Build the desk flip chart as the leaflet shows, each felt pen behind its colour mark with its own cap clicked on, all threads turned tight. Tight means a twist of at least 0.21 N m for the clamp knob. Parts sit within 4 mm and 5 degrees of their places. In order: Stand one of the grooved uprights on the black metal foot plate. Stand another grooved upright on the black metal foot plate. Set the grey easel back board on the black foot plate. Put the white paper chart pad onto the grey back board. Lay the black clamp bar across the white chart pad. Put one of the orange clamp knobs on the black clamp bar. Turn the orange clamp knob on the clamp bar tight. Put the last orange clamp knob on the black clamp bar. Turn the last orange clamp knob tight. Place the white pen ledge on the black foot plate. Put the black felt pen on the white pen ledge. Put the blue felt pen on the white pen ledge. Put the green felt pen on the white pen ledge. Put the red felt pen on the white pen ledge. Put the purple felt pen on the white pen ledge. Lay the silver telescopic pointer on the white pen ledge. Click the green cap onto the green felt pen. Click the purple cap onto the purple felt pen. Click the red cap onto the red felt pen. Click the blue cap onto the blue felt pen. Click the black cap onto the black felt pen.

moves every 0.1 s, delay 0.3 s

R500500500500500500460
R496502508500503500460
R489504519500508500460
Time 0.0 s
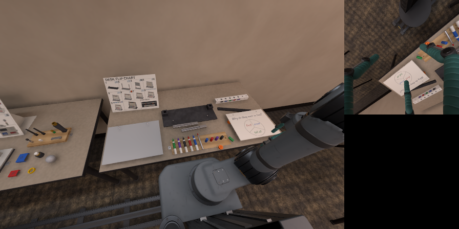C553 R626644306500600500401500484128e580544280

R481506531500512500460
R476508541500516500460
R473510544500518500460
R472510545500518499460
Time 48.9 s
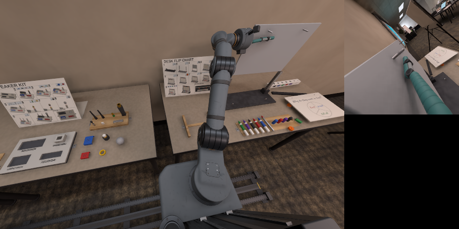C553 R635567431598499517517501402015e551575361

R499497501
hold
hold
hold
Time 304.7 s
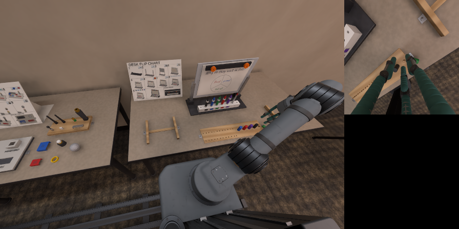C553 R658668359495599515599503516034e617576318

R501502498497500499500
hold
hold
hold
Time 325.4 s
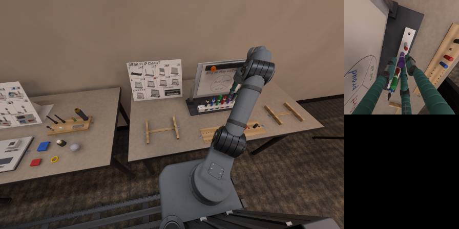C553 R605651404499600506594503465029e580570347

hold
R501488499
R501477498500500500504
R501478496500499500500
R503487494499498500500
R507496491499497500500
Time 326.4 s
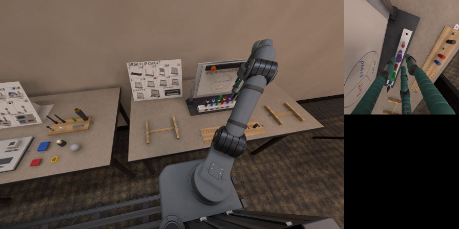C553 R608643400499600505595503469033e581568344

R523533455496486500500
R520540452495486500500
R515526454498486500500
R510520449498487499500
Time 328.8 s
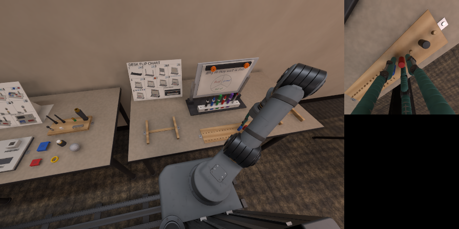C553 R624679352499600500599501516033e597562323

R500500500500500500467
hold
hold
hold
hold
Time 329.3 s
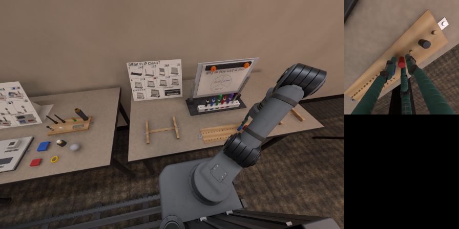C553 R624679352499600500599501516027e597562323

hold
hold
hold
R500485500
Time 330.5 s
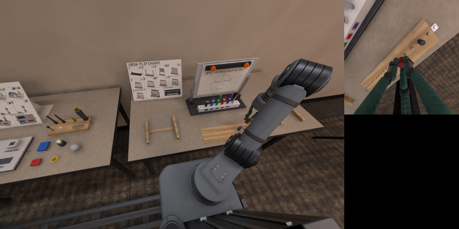C553 R621662357499600501599501510018e591556319

R475481539501513501500
R476481540501512501500
R476481540502512500500
R475481540502512500500
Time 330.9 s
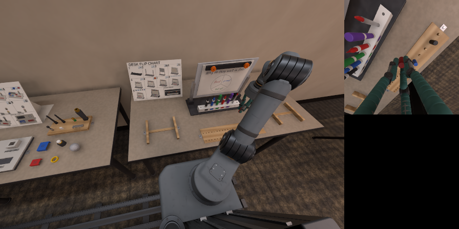C553 R610652376498600502600502490018e582556328

R475481539501512501500
R480484533501510500500
R485488525501507500500
R492493514501504500500
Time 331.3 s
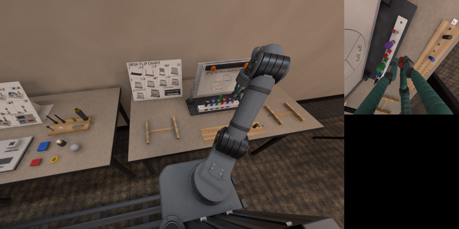C553 R599643393498600504596503472018e575560338

hold
hold
R500500500
hold
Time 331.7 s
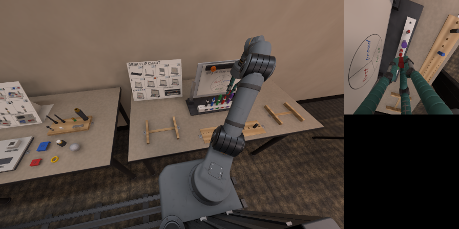C553 R595640400499600505594503465018e573562343

hold
hold
hold
R499508502
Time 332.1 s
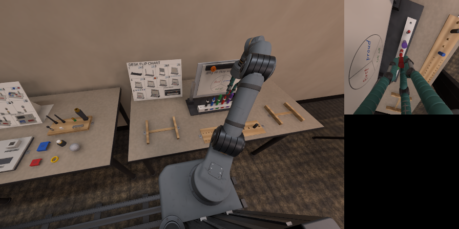C553 R595640400499600505594503466018e573562343

R499517505
R499521504
R500521502
R500516500
R500512499
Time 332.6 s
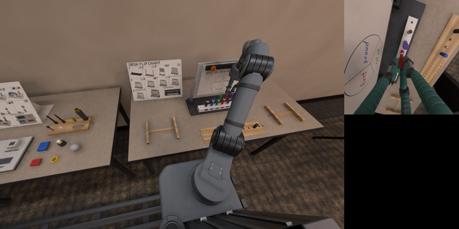C553 R594646401499600505594503466018e573564344

R500510500
R500508500
R500507500
hold
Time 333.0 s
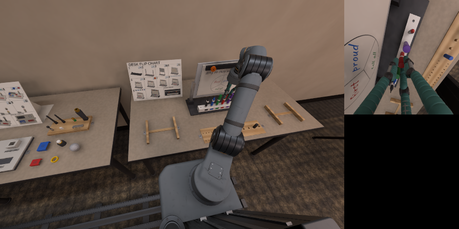C553 R594651402499600505594503466018e573564345

hold
R500499501
R500494501
R500493501
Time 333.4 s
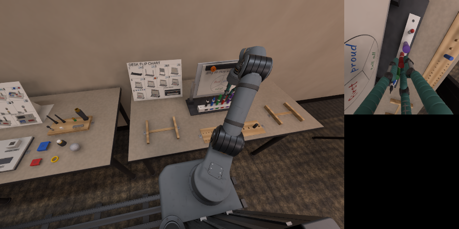C553 R595652402499600505594503466018e573565346

hold
hold
hold
hold
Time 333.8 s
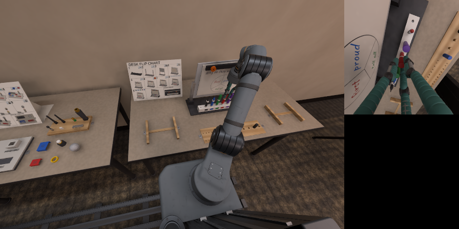C553 R594650402499600505594503466018e573564345

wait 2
R500503501
R500506501
R500505501
R500502501
hold
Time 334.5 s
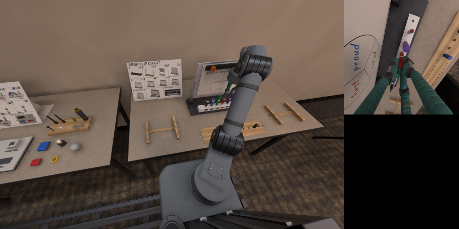C553 R594651402499600505594503466018e573565345

hold
R500500501501500500511
hold
hold
R500500500500500500500
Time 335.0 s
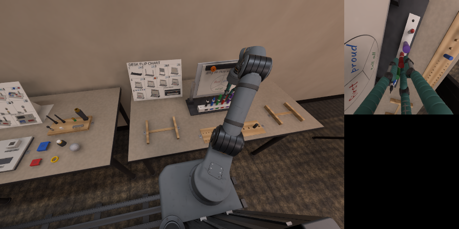C553 R594651402499600505594503466019e573565345

hold
hold
hold
hold
R501488499e503498495
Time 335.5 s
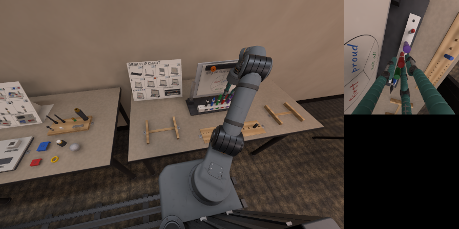C553 R594651402499600505594503466029e573565345

R501477498500500500504
R502478496
R503486495
R506496492499500500500
R510504486
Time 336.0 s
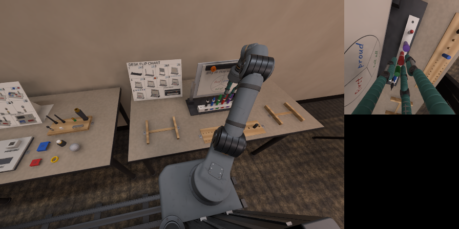C553 R594646401499600505594503466030e573564344

R517513476499500500500
R523520467
R524524460498499500500
R522534455
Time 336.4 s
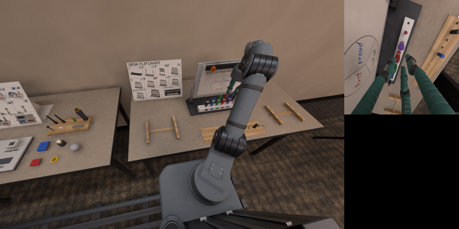C553 R598644396499600505594502466033e575561339

R522542450494501500500
R518527453497501500500
R512519449
R509519451498501500500
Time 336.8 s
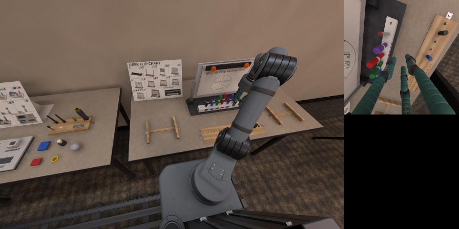C553 R608655378499600504594502466033e581557329

R507518459
R505514468e509497484
R502507481
hold
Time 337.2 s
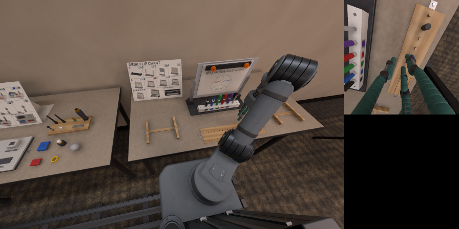C553 R613664360499600502594501465033e584554322

hold
hold
hold
hold
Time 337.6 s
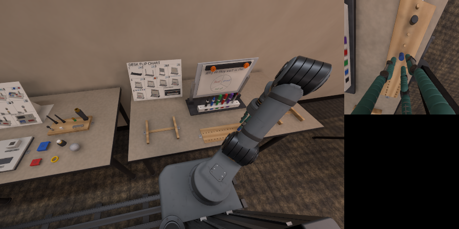C553 R614667351499600501594501465033e587553318

hold
hold
hold
R500511500
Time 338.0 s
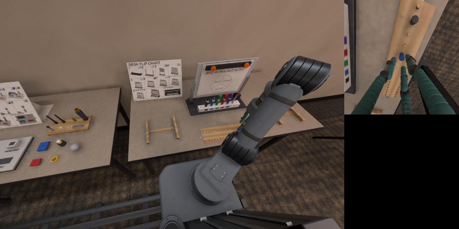C553 R614667351499600501594501465033e587554318

R500522500
R500526500
R500523500
R500514500
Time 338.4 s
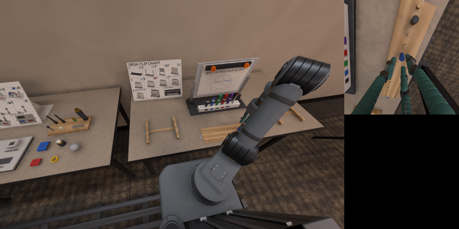C553 R614671351499600501594501465033e589555320

R500505500
hold
hold
hold
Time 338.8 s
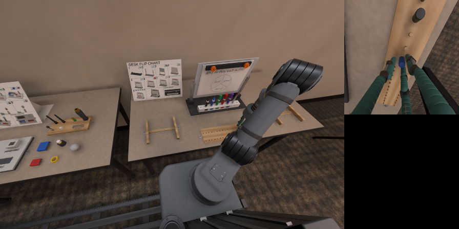C553 R614679351499600500594501465033e591558323

R500500500500500500467
hold
hold
hold
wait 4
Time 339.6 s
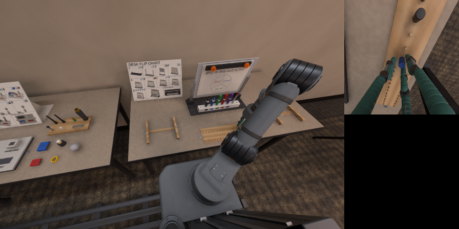C553 R614679351499600501594501465031e591558323

hold
hold
hold
hold
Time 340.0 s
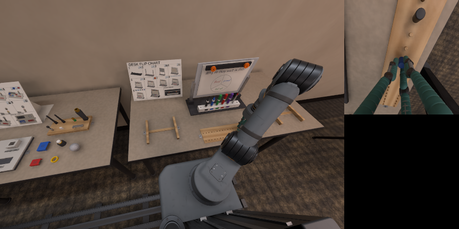C553 R614679351499600501594501465018e591558323

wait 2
R500484500
R499469500
R496465503
R493469508
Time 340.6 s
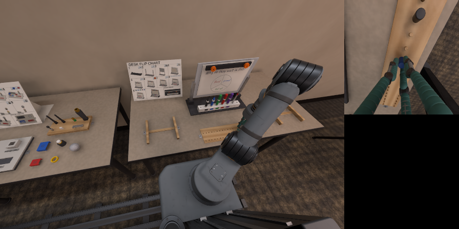C553 R614678351499600501594501465018e590557322

R486475517
R478479525
R471481531499499500500
R467481536
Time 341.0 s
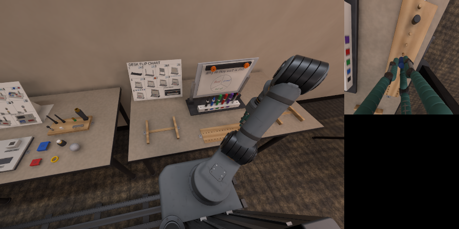C553 R613665353500600501594501465018e585553318

R466481537
R466481537
R466481537
R466481538
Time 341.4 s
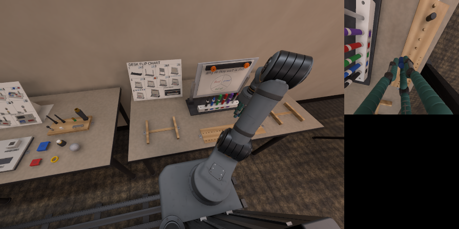C553 R599655368499600500594501465018e573551324

R466481538
R467482536e485508520
R473485531501500500500e488508517
R480488524e490506514
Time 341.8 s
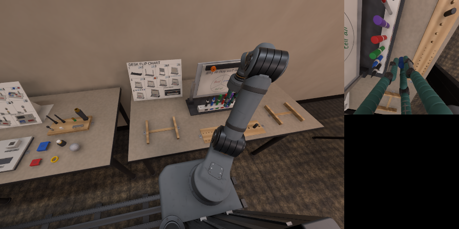C553 R584646384499600500594501465018e564554333

R488494513e495503508
hold
R501500500
hold
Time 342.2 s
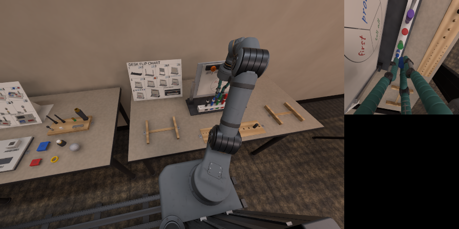C553 R573640396499600500594501465018e560556340

hold
hold
hold
hold
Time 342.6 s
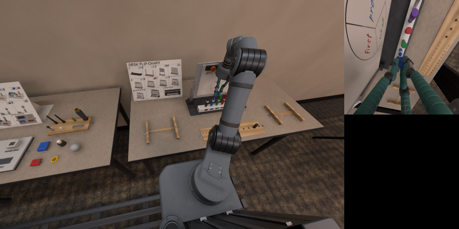C553 R573640397499600501594501465018e560556340

hold
R500508503
R500517506
R500522505
R500521501
R500516499
R500512500
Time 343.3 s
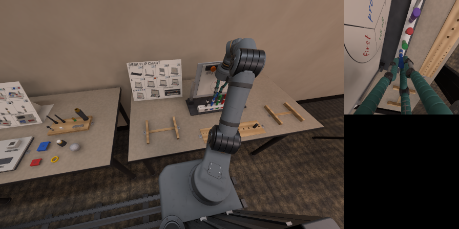C553 R573644398499600500594501465018e560558342

R500510500
R500509500
R500507500
hold
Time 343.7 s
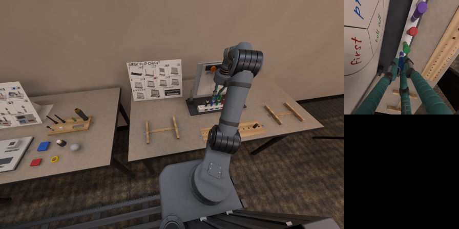C553 R573652398499600501594501465018e561559344

hold
R500500501
R500494501
R500493500
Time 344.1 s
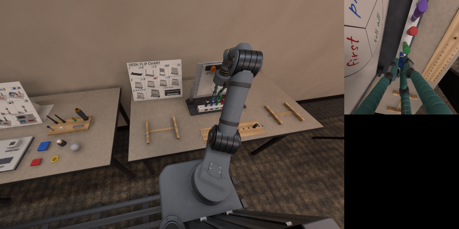C553 R573652399499600501594501465018e561559344

hold
hold
hold
hold
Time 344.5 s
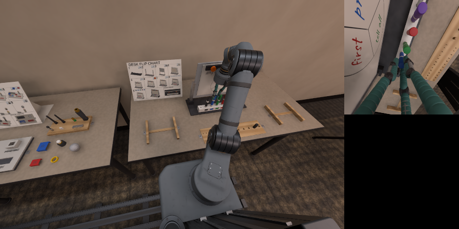C553 R573650398499600501594501465018e560559343

hold
hold
hold
hold
R500504500
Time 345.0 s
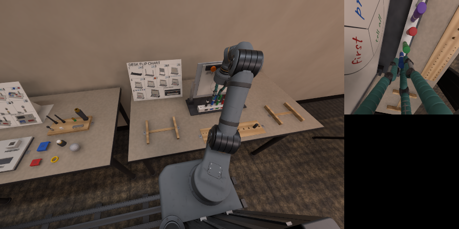C553 R573650398499600501594501465018e560559343

R500507500
hold
R500501501
hold
hold
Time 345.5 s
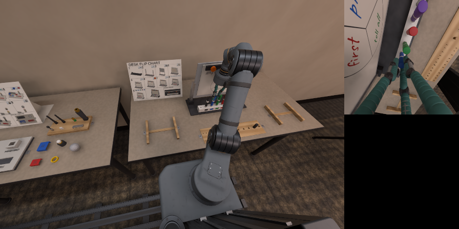C553 R573652398499600501594501465018e561559344

R500501500500500500512
hold
hold
hold
R500499500
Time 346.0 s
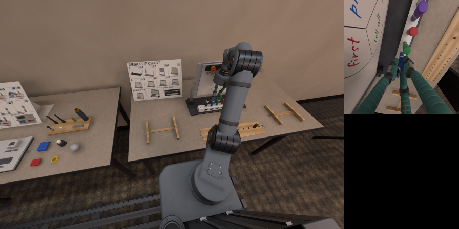C553 R573652398499600500594501465025e561559344

hold
hold
hold
R500487500
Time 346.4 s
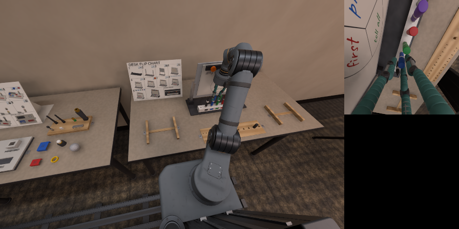C553 R573652398499600500594501465030e561559344

R501475500500500500503
R504475497
R508482495
R516489491
R524493486
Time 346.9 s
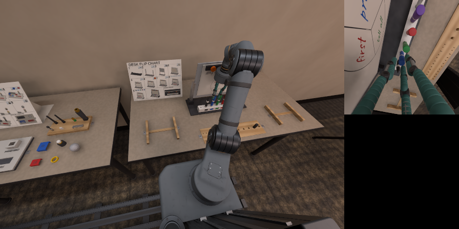C553 R573645398499600501594501465032e560558342

R536494479
R544495474
R548499472
R548503472
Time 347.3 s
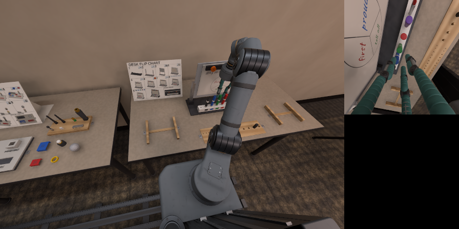C553 R582640393499600501594501465033e565556336

R547509472e528501484
R546514473e528503485
R545519473
R543522474
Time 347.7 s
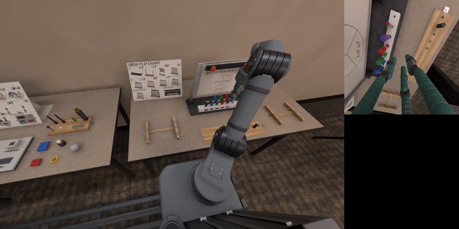C553 R603640381499600501594501465033e577555329

R541526475
R540529476
R540532477
R538533478501501499500
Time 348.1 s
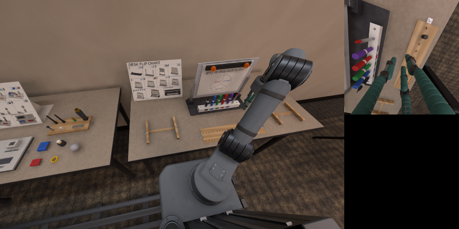C553 R620648370499600500594501466033e586557325

R532528481
R524521486
R514511493
hold
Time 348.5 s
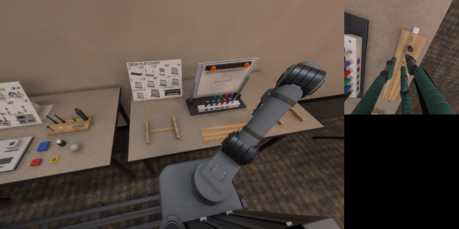C553 R637662360499600501594501465033e599563323

R500500500500500500500
hold
hold
hold
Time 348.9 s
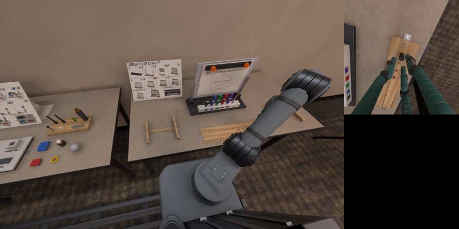C553 R644668356499600501594501465033e605566322

hold
hold
R500511500
R500522500
R500525500
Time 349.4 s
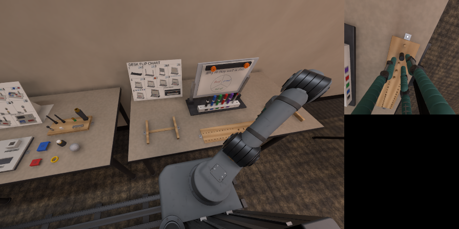C553 R644668356499600501594501465033e605566322

R500522500
R500513500
R500505500
hold
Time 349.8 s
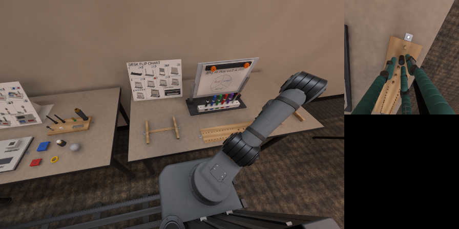C553 R644677356499600501594502465033e607571324

hold
R500500500500500499467
hold
hold
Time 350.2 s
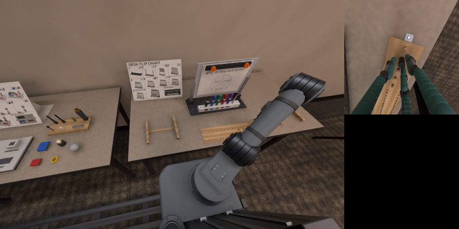C553 R644679356499600501594501465033e608571325

hold
hold
hold
hold
